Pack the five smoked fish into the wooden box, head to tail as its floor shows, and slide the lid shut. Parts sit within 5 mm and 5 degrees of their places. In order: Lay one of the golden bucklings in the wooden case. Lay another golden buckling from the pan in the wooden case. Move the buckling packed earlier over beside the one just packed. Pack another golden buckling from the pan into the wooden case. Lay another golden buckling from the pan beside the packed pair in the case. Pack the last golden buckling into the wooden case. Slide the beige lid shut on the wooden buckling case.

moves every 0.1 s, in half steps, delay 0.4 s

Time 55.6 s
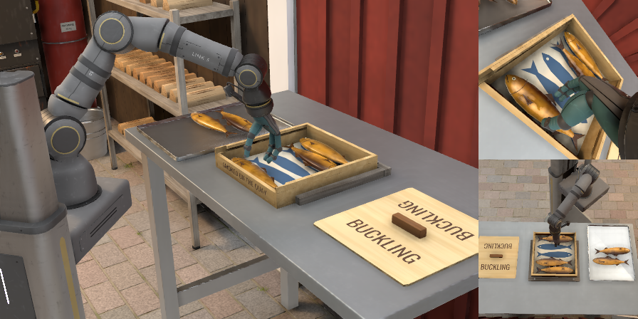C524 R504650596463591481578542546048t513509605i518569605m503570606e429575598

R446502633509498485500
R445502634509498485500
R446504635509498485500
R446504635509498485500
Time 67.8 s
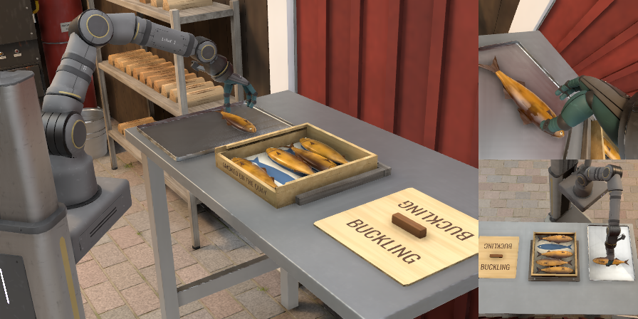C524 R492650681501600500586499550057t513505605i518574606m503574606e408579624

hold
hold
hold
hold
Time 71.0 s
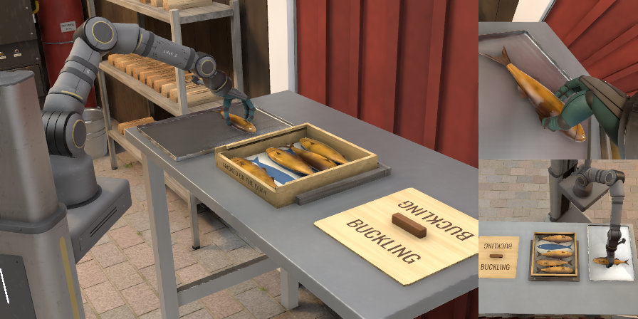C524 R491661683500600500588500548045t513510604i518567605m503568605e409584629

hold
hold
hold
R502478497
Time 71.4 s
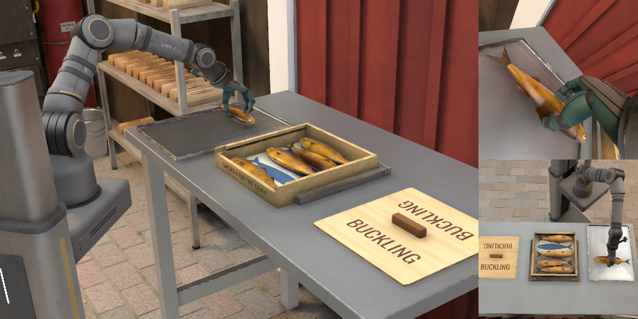C524 R491654683500600500588500548043t513511604i517567605m503567605e408582628

R504458488
R512438464t499509499i500494500
R519438436
R529454404499498502500
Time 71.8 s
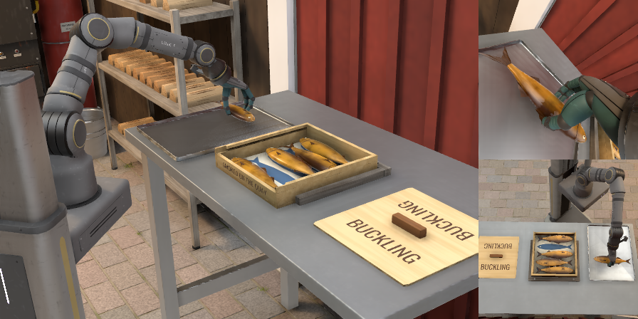C524 R491653683500600500588500548043t513511604i517567605m503567605e407581627

R534474380
R538490368497496500500
R539498364
R539500364497496498500
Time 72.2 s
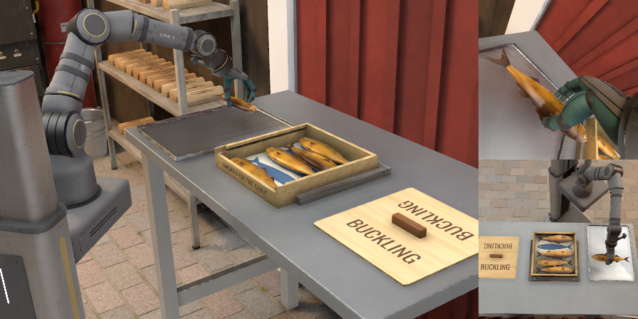C524 R493644676500600500588500548043t513511604i517566605m503567605e407578623

R539500364
R539498364
R539498364498498499500
R541498365498498499500
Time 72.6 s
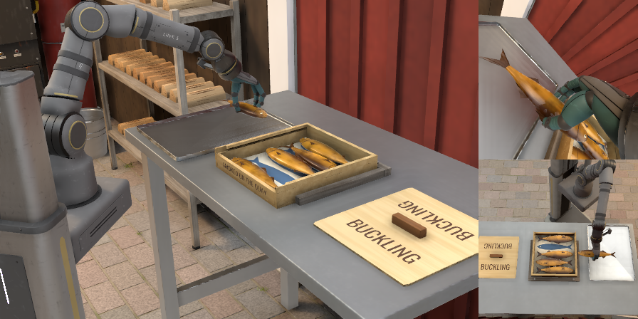C524 R500642655500600499587501549043t512511604i517566606m503567605e410571612

R541498365498496499500
R541498365
R538500365496496499500
R537502370e534510478
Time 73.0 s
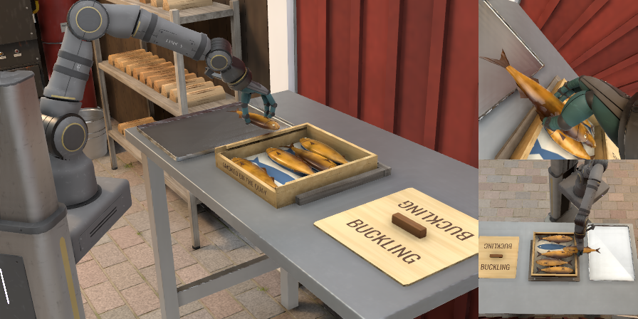C524 R506642632501600498586500551043t512511604i517566606m503567605e413568602

R534508377495498496500e536514482
R528528405490498493500
R518552438486498489500
R508566470486500489500
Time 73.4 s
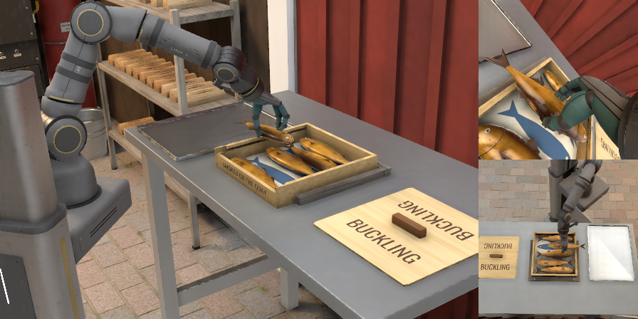C524 R513642609502600497585500552043t512511604i517566606m503567605e417568595

R503566490
R500554497
R499540502
R499522502
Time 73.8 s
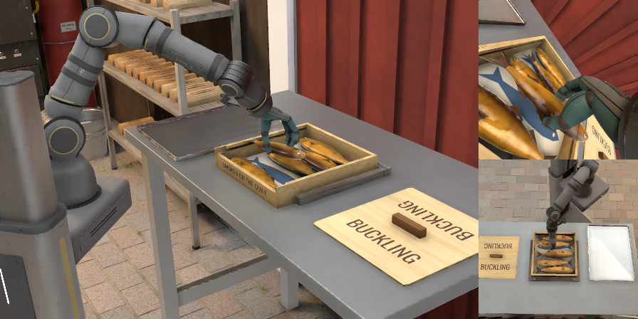C524 R517648593506599492584499554043t512511604i517566606m503567605e423570593

Rt501510499
hold
hold
hold
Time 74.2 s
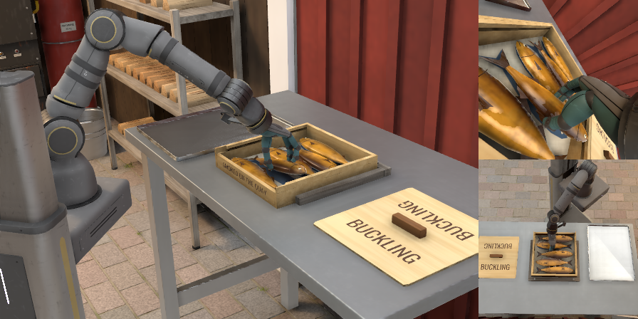C524 R518657592508599489585499553043t512511604i517566606m503567605e426571593

hold
R500498503
R499498504
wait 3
Rt501507500i500496500m500497500
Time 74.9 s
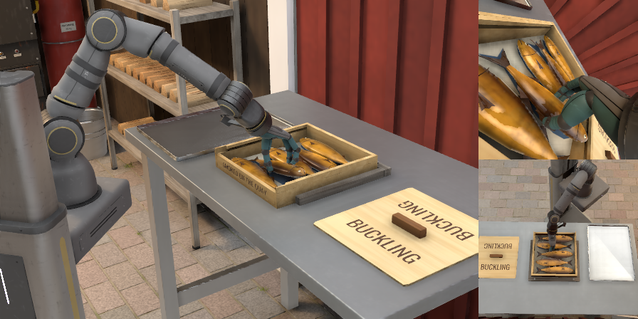C524 R518657592508599489585499553043t513511604i517566606m503567605e426572593

Rt500502500i500499500m500499500
Rt500499500i500501500m500501500
Rt500499500i500501500m500501500
R500496500t500499500i500501500m500502500
R500476500i500501500
R500454500502500501500i500502500
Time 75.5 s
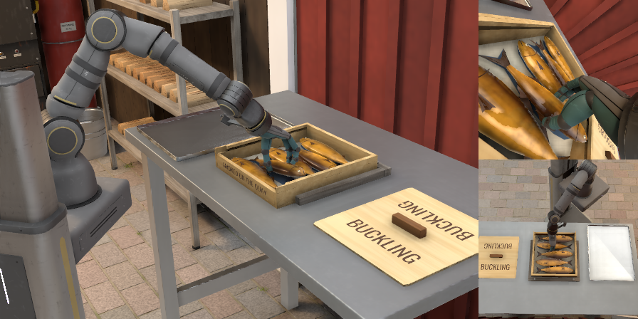C524 R517657593508599489585499553045t513510604i518567606m503567605e426572593

R500430500508500506500t500501500
R502420501514500511500
R502428497516500512500
R501446498516500512500
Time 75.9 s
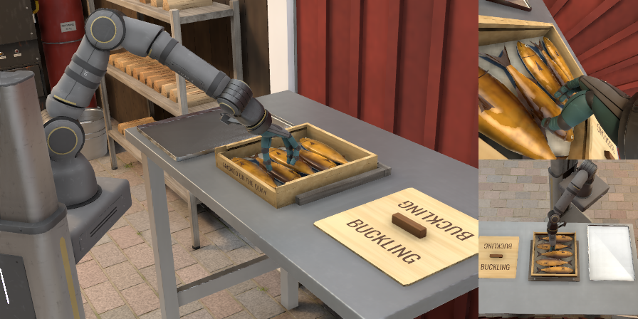C524 R518656593508599489585499553047t513509604i518568606m503569605e426571593

R501470498
hold
hold
hold
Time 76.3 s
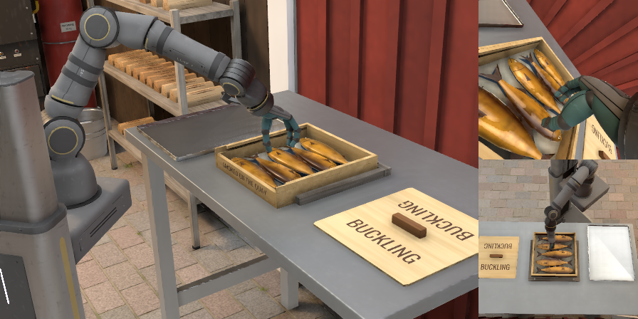C524 R518644593503600496585500553048t513509604i518570606m503569605e423570592

hold
hold
hold
R499502502
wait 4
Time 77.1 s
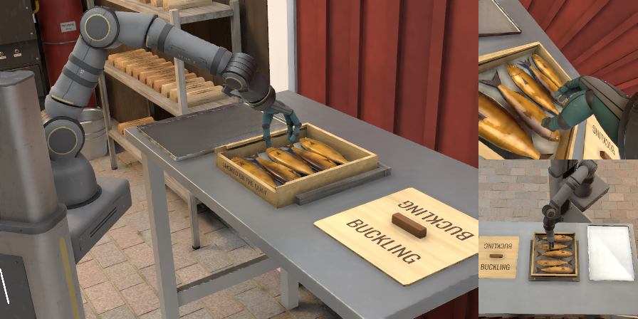C524 R518641593500600500585500553048t513509604i518570606m503569605e424570591

B496497500
B489492500
B481486500
B473480501
B466475501
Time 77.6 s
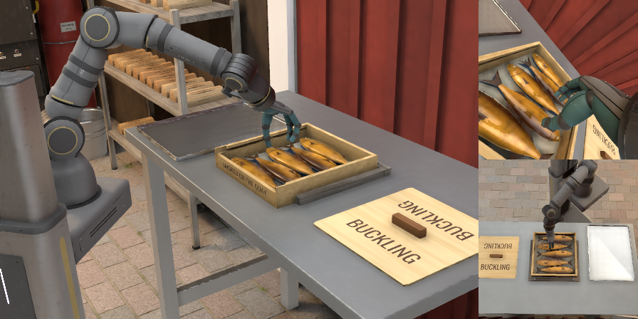C524 R517641593500600500585500553048t513509604i518570606m503569605e424570591

B459470501
B454466500
B449462501
B445459501
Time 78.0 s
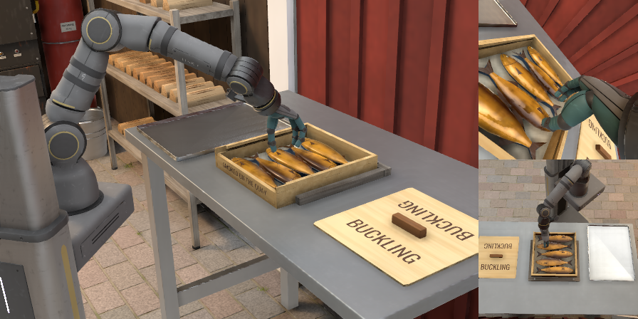C524 R521641583500600500585500553048t513509604i518570606m503569605e427570584

B442457501
B441456501
B440456501
B441457501
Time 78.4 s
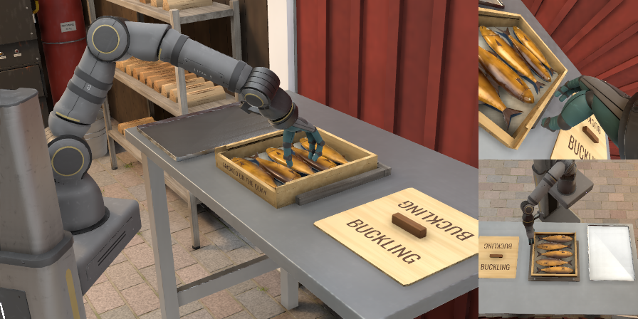C524 R529641561500600500585500553048t513509604i518570606m503569605e434570562

B443458501
B447460501
B451463500
B455468500
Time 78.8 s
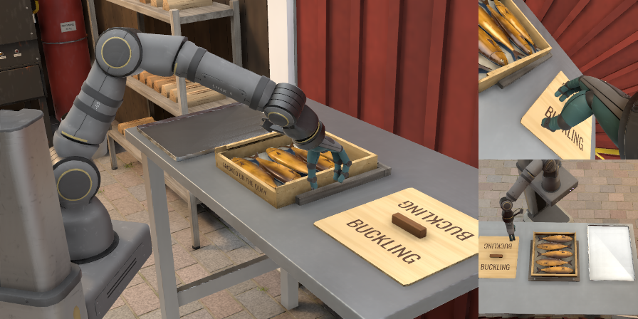C524 R539641533500600500584500554048t513509604i518570606m503569605e444570534

B461472501
B468477501
B476482500
B484488500
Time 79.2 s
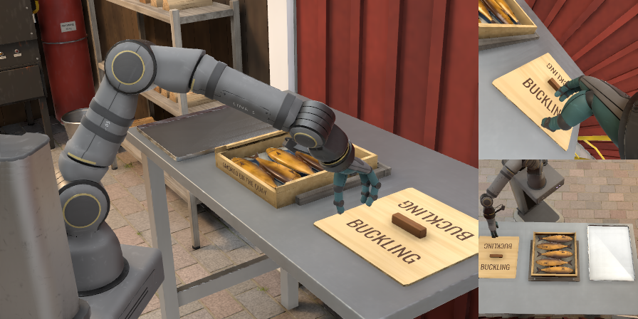C524 R549641508500600500584500554048t513509604i518570606m503569605e454570509

B492494500
hold
hold
hold
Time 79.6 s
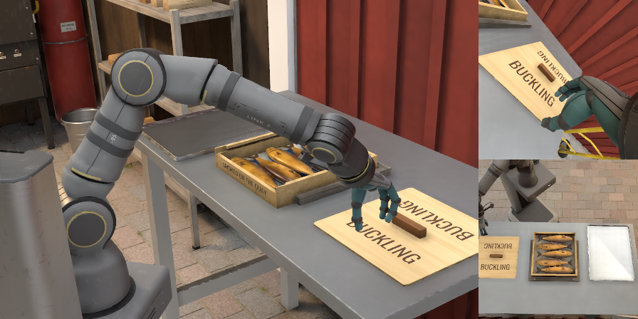C524 R554641493500600500584500554048t513509604i518570606m503569605e460570493

hold
R514504518t500501500m500499500
R529508541t500505500i500496499m500495500
R550514572500502500500i500496500
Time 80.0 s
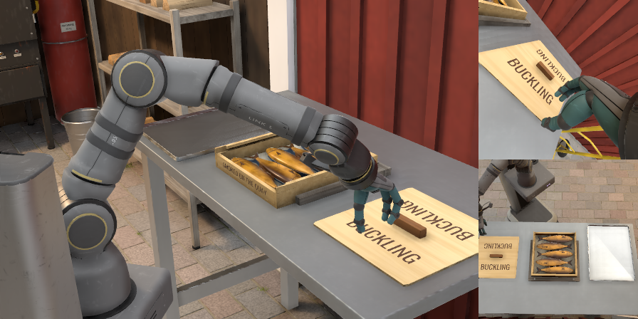C524 R554641493500600500584500554048t513509604i518570606m503569605e460570490

R566516595t500505500i500495500m500495500
R577522609500504500500t500504500i500495500m500496500
R581526614t499500500i500499500m501500500
R577536609t500504500i500497500m500499500
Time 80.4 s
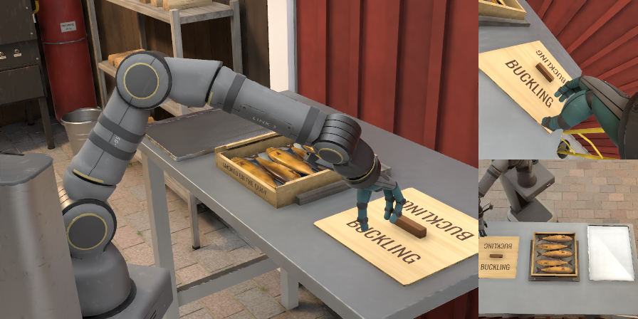C524 R557642496500600500584500554043t513512605i518568605m503566605e462571491

R566544595501502498500t500501500m500499500
R547548567t500502500m500499500
R529544541t500506499i500495499m500497500
R514530518t500501500i500499500m500499500
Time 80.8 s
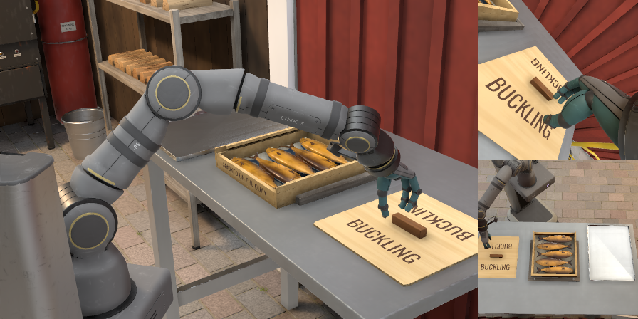C524 R569646513499600499585501552036t513515605i518564605m504563605e471580499

Ri500501500
hold
Ri500501500
hold
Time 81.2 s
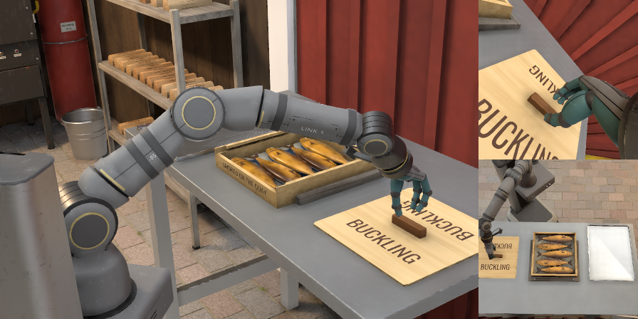C524 R577653524500600500586500552028t513519604i518559605m503561605e479591503

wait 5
R503514500
R504528501500502500500
R504540501
R503540502
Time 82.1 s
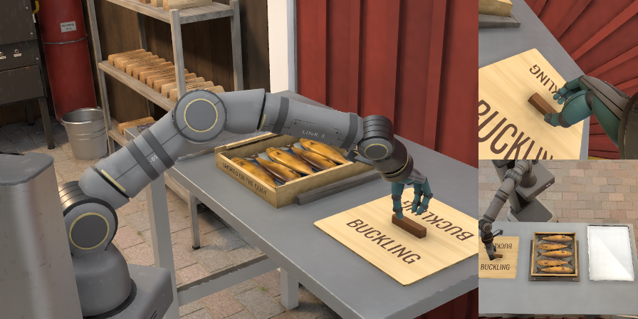C524 R577655525500600500586500552031t513518605i518561605m503561605e480592504

R502528501
hold
hold
Rt500503500i500497500m500498500
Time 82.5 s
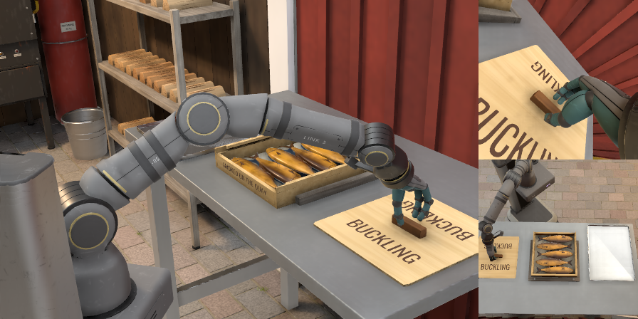C524 R578659525500600500586500551031t513518605i518561605m503561605e481594504

Rt500505500i500495500m500495500
Rt500505500i500495500
Rt500505500i500495500m500495500
Rt500504500i500495500m500495500
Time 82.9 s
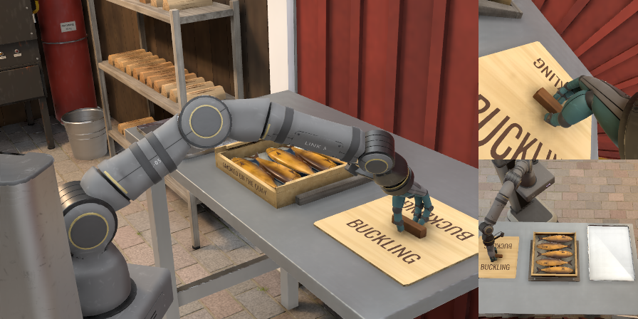C524 R578662525500600500586500551030t513518605i518561605m503561605e481595504

Rt500504500i500495500m500495500
Rt500504500i500495500m500495500
Rt500503499i500498499m500500499
Rt501510497i500495498m500498499
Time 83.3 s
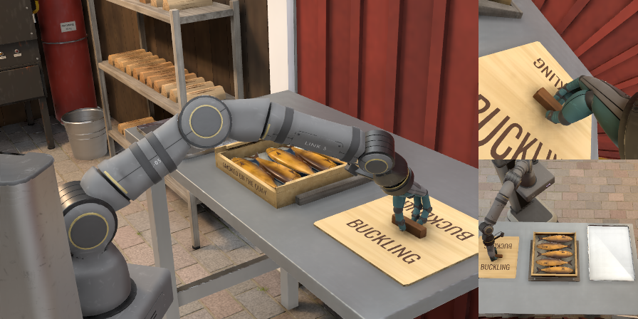C524 R578662525500600500586500551019t513524605i518555605m503555605e481595504

Rt501516495i500492497m500497498
R500496500t501516494i500490496m500495498
R500480500t501516495i499489497m500494498
R500464500
R499452502
R499452502
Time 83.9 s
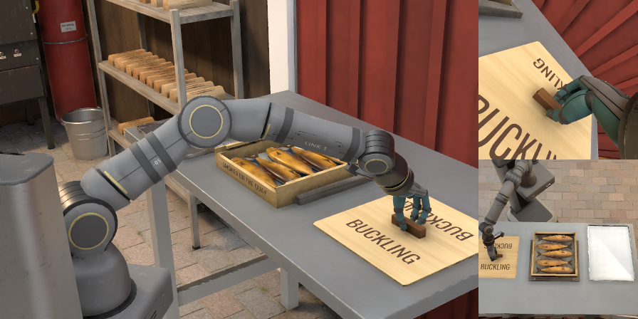C524 R578662525500600500586500551014t513526604i518552605m503553605e481595504

R499466502
hold
hold
hold
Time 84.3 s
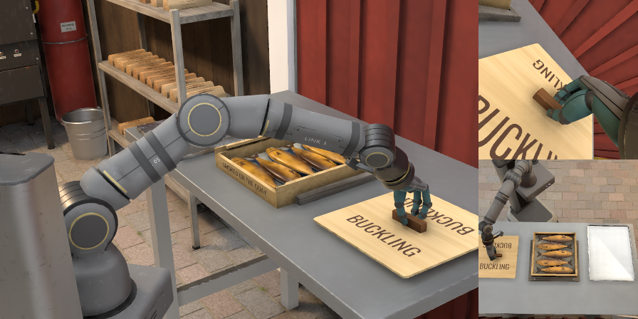C524 R578658525500600500586500551013t513527604i517552606m503552605e481594504

hold
R497476500
R492454501503500500500
R471436508506500499500
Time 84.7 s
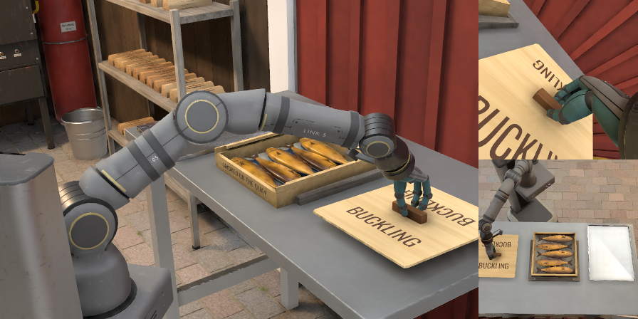C524 R578654525500600500586500551013t513526604i517552606m503552605e480593503

R442436518
R408452530e418420517
R382472540
R366490545500500503500
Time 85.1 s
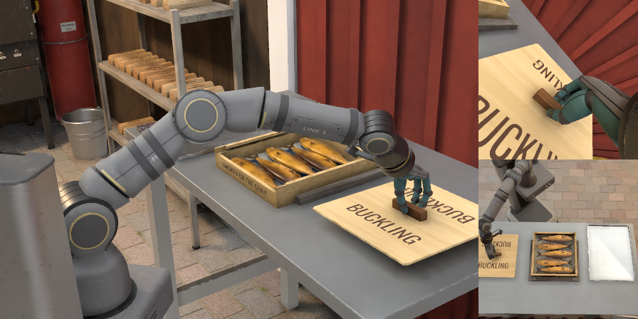C524 R578651525500600500586500551013t513526604i517552606m503552605e479592503

R361498548
R359500547
R361500548498498503500
R361498548
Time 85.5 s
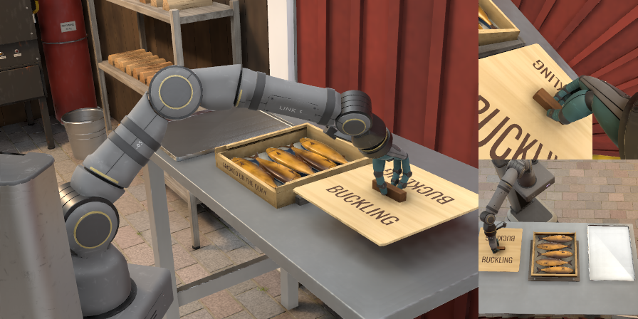C524 R566643529501600503586498551013t513526604i517552606m503552605e468580505

R361498548
R361498548
R361500548499500504500
R362500550
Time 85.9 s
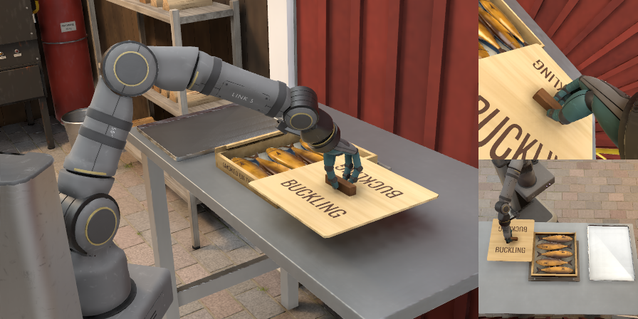C524 R542642537500600503586499551013t513526604i517552606m503552605e450568502

R362500550499500504500
R363498548
R365496546
R366494548
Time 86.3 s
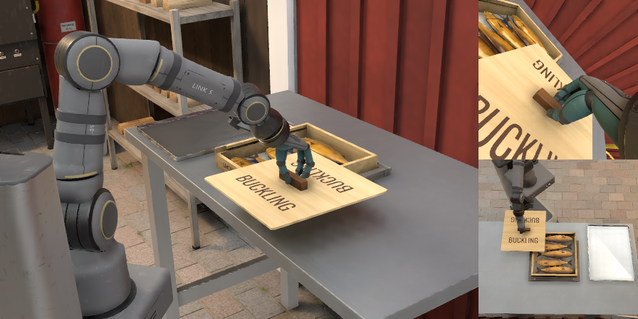C524 R519642544499600502586500551013t513526604i517552606m503552605e437562492

R366496548499500502500
R366496548
R371498544
R391506539
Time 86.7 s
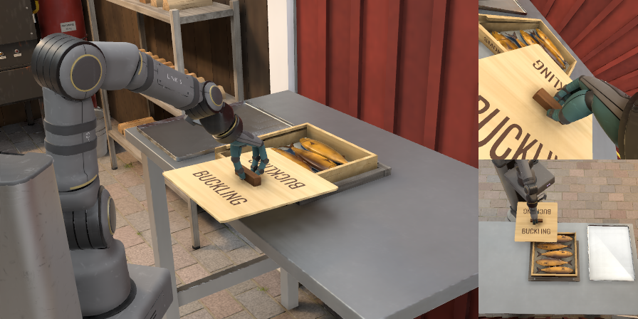C524 R496643552497600501586502552013t513527604i517552606m503552605e434561479

R417516531
R453528524
R482534516
R498526509
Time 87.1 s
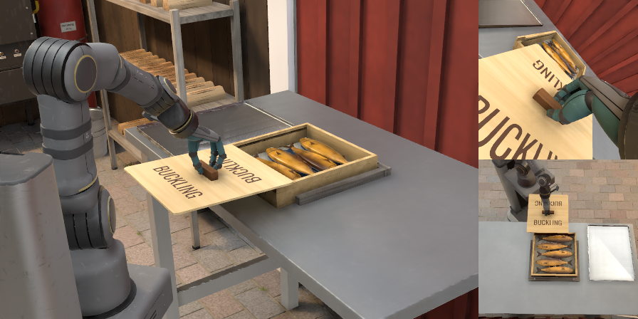C524 R473642560497600501586502552013t513527604i517552606m503552605e432561476

R503514502
hold
hold
hold
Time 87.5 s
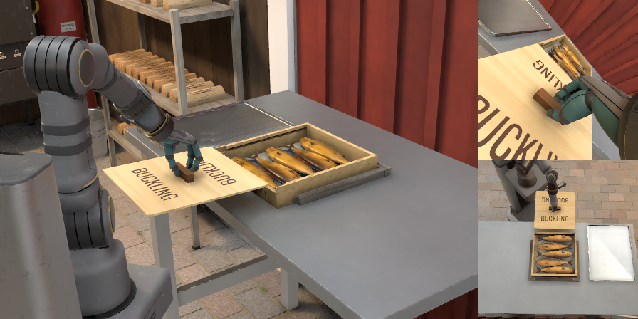C524 R462646565497600501586502552013t513527604i517552606m503552605e431561480

R502498501499500502500
hold
R508500503
R517500508
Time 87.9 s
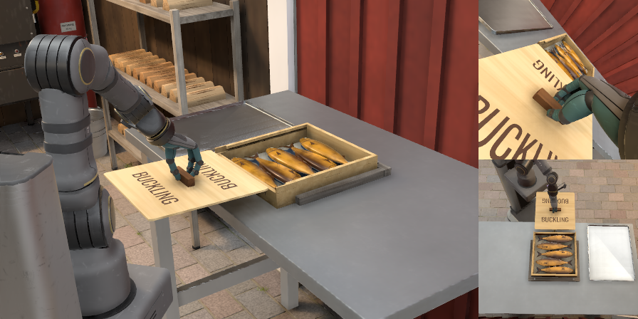C524 R463648565497600501586502552013t513527604i517552606m503552605e431561482

R523504513
R525506514
R525512514503500500500
R521514512
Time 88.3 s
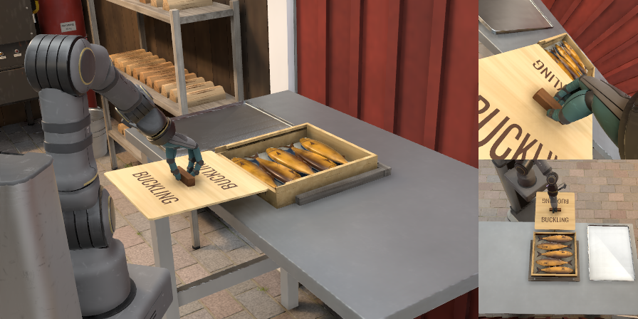C524 R463648565496600500586503552013t513527604i517552606m503552605e431561482

R517512508
hold
hold
R502500501
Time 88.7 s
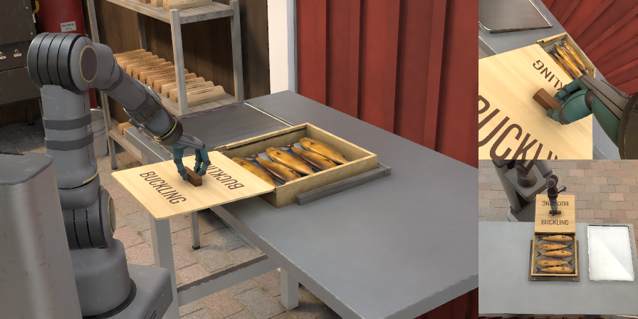C524 R467649567496600501586503552013t513527604i517552606m503552605e431561486

hold
hold
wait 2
R511500506
R521502512499500502500
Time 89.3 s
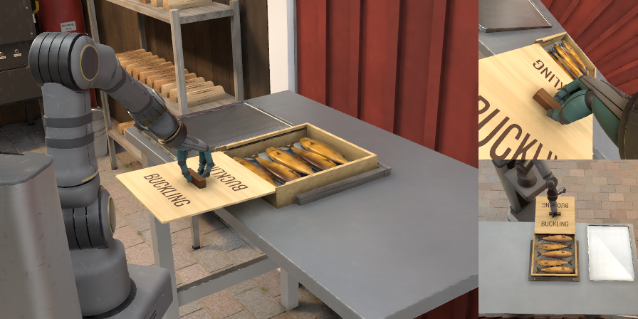C524 R468651568496600502586503552013t513526604i517552606m503552605e431561488

R532504517
R537504521499500502500
R546502526500500500500
R554500532502500497500
R566500539504500495500
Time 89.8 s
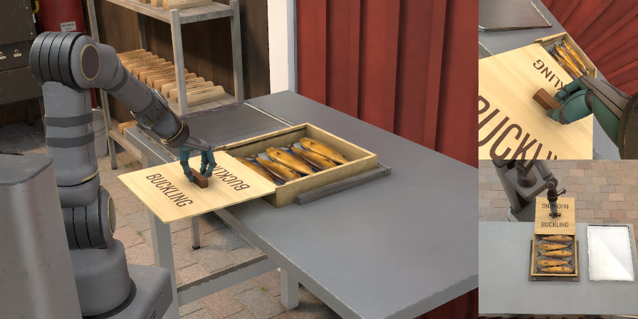C524 R470651569496600501585503552013t513526604i517552606m503552605e431561489

R572500544504500495500
R586500552504500495500
R597500558
R606500563502500497500
